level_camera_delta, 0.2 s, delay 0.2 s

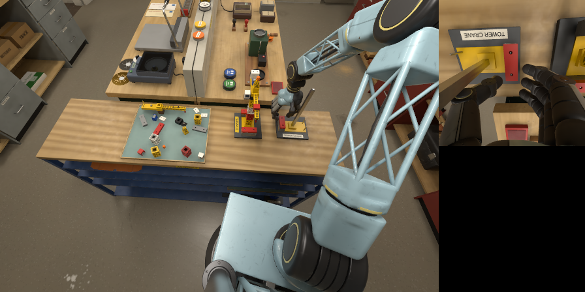R 344 799 648, 3 100 -1, -99 3 15, 38, tips 0 -31 176, 30 29 178, 0 29 178, -30 28 178. Base. Camera 1701, 0 87 49, 100 0 0

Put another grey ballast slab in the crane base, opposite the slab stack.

R483453554500500500500t500500500i500500500m500500500r500501500
